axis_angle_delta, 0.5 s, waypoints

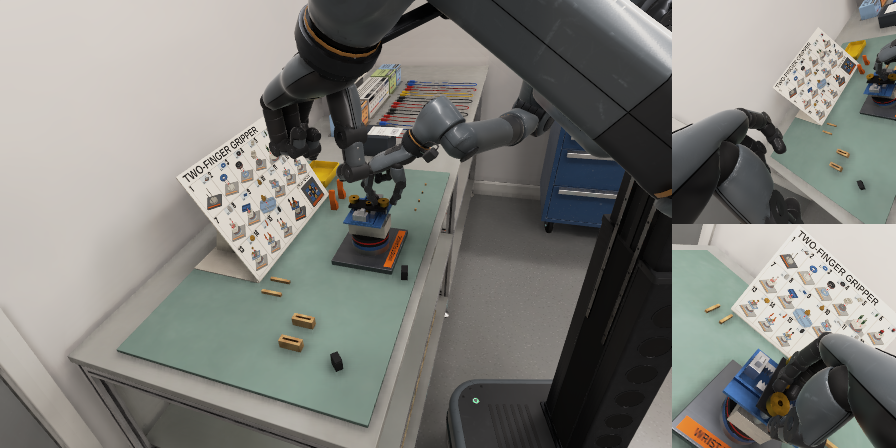R 419 -128 161, 7 0 -100, 97 -23 7, 25, tips 13 24 123, 25 65 125, 6 67 125, -13 42 58. L 483 316 463, 0 0 -100, -70 71 0, 32, tips 17 -13 109, 27 -79 110, 6 -44 75, -13 -40 67. Base. Camera 424 713 660, 11 -83 -55, -99 -7 -9

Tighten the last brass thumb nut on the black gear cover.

right position: 0.0 0.0 1.8; rotation: -0.02 0.06 1.00 0.5; gripper: 2.9; thumb: 0.4 0.0 0.0; index: 0.0 0.4 -0.1; middle: 0.0 0.2 0.0; ring: 0.0 -0.2 0.9
left position: 0.0 0.0 0.0; gripper: 3.2; thumb: 0.0 0.1 0.0; index: 0.0 0.0 0.0; middle: 0.0 0.0 0.0; ring: 0.0 0.0 0.0
base: 0.0 0.0 0.0
